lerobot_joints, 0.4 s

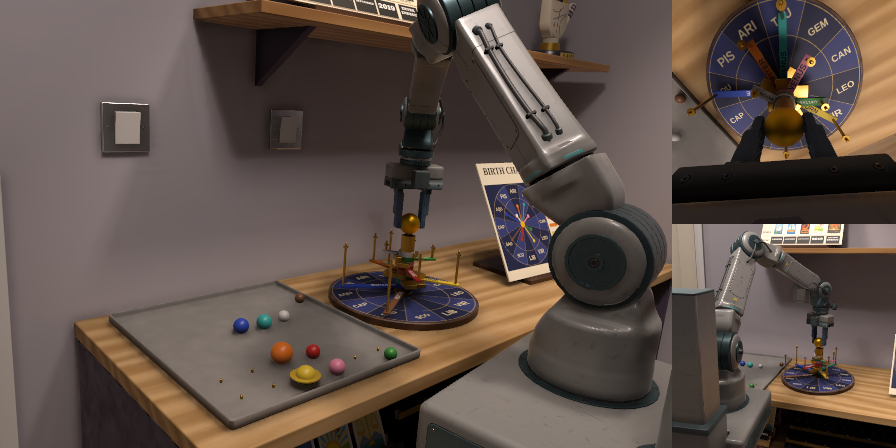R joints -4 36 -47 97 30 59 161, 515 -255 174, 1 0 -100, -56 -83 0, 42. Torso joints 507. Base. Camera -127 722 423, 64 -74 -22, -75 -66 6
{"j1.pos": -3.5, "j2.pos": 36.4, "j3.pos": -46.5, "j4.pos": 97.3, "j5.pos": 30.3, "j6.pos": 59.3, "j7.pos": 160.8, "grip.pos": 38, "t1.pos": 506.6, "forward.pos": 0.0, "left.pos": 0.0, "turn_left.pos": 0.0}

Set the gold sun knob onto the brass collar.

{"j1.pos": -3.8, "j2.pos": 36.6, "j3.pos": -46.9, "j4.pos": 97.3, "j5.pos": 31.1, "j6.pos": 59.7, "j7.pos": 163.4, "grip.pos": 32, "t1.pos": 506.7, "forward.pos": 0.0, "left.pos": 0.0, "turn_left.pos": 0.0}
